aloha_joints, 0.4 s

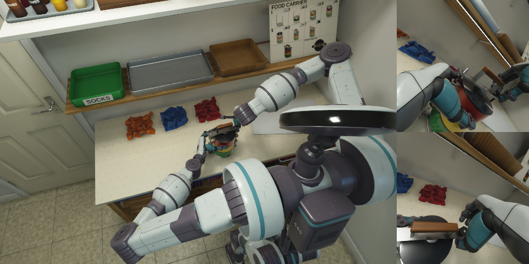R joints 115 25 -114 128 57 -95 133, 535 -5 1018, -1 -1 -100, 90 -44 0, 43, tips 22 26 153, 34 89 155, 9 90 154. L joints 17 60 -43 124 136 11 -11, 517 107 937, 20 -95 -26, -98 -20 0, 109, tips 22 4 154, 29 -127 154, 6 -125 155. Torso joints 530. Base. Camera -160 389 2036, 56 -14 -81, -27 -96 -2
[0.305, 1.053, -0.750, 2.160, 2.375, 0.185, -0.190, 0.91, 0.022, 0.004, 0.154, 0.029, -0.127, 0.154, 0.006, -0.125, 0.155, 1.999, 0.432, -1.982, 2.239, 0.989, -1.650, 2.317, 0.36, 0.022, 0.026, 0.153, 0.034, 0.089, 0.155, 0.009, 0.090, 0.154, 0.530, 0.000, 0.000, 0.000]

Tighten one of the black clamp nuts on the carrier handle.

[0.308, 1.055, -0.753, 2.160, 2.378, 0.186, -0.190, 0.79, 0.023, -0.011, 0.156, 0.029, -0.119, 0.157, 0.005, -0.120, 0.156, 2.091, 0.623, -2.107, 2.314, 0.751, -1.096, 1.647, 0.36, 0.022, 0.027, 0.153, 0.034, 0.090, 0.155, 0.009, 0.089, 0.154, 0.530, 0.000, 0.000, 0.000]
